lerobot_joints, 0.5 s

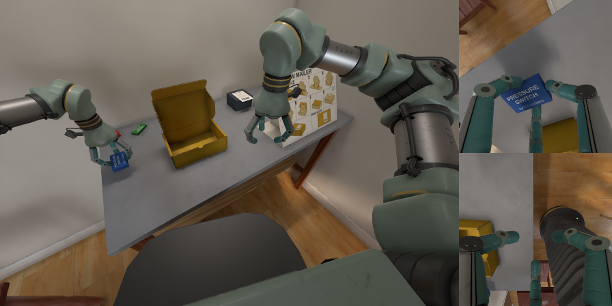R joints 104 44 -81 114 -119 129 37, 426 -200 199, 0 0 -100, -98 18 0, 59, tips 0 -37 139, 33 19 139, -32 19 139. L joints 104 41 -113 78 -105 94 24, 579 311 67, 0 0 -100, 94 33 0, 46, tips 0 26 145, 30 -15 146, -30 -15 146. Torso joints 269. Base. Camera 104 -18 504, 67 -15 -73, -22 -97 0
{"right_j1.pos": 103.8, "right_j2.pos": 44.0, "right_j3.pos": -80.6, "right_j4.pos": 114.0, "right_j5.pos": -119.2, "right_j6.pos": 129.1, "right_j7.pos": 36.5, "right_grip.pos": 41, "right_thumb_x.pos": 0.0, "right_thumb_y.pos": -37.2, "right_thumb_z.pos": 139.5, "right_index_x.pos": 32.5, "right_index_y.pos": 18.7, "right_index_z.pos": 139.2, "right_middle_x.pos": -32.2, "right_middle_y.pos": 19.0, "right_middle_z.pos": 138.8, "left_j1.pos": 103.7, "left_j2.pos": 41.1, "left_j3.pos": -112.7, "left_j4.pos": 77.7, "left_j5.pos": -105.5, "left_j6.pos": 94.4, "left_j7.pos": 24.4, "left_grip.pos": 33, "left_thumb_x.pos": 0.0, "left_thumb_y.pos": 26.4, "left_thumb_z.pos": 144.5, "left_index_x.pos": 30.2, "left_index_y.pos": -14.7, "left_index_z.pos": 145.8, "left_middle_x.pos": -30.0, "left_middle_y.pos": -15.1, "left_middle_z.pos": 146.0, "t1.pos": 268.9, "forward.pos": 0.0, "left.pos": 0.0, "turn_left.pos": 0.0}

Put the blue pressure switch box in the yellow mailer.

{"right_j1.pos": 103.8, "right_j2.pos": 44.0, "right_j3.pos": -80.5, "right_j4.pos": 114.0, "right_j5.pos": -119.2, "right_j6.pos": 129.1, "right_j7.pos": 36.5, "right_grip.pos": 41, "right_thumb_x.pos": 0.0, "right_thumb_y.pos": -36.6, "right_thumb_z.pos": 138.9, "right_index_x.pos": 32.4, "right_index_y.pos": 19.1, "right_index_z.pos": 139.3, "right_middle_x.pos": -32.5, "right_middle_y.pos": 19.1, "right_middle_z.pos": 138.9, "left_j1.pos": 109.1, "left_j2.pos": 30.6, "left_j3.pos": -111.7, "left_j4.pos": 90.8, "left_j5.pos": -110.0, "left_j6.pos": 100.1, "left_j7.pos": 42.3, "left_grip.pos": 22, "left_thumb_x.pos": 0.0, "left_thumb_y.pos": 24.7, "left_thumb_z.pos": 143.5, "left_index_x.pos": 12.2, "left_index_y.pos": -11.4, "left_index_z.pos": 140.3, "left_middle_x.pos": -12.1, "left_middle_y.pos": -11.6, "left_middle_z.pos": 140.5, "t1.pos": 268.9, "forward.pos": 0.0, "left.pos": 0.0, "turn_left.pos": 0.0}
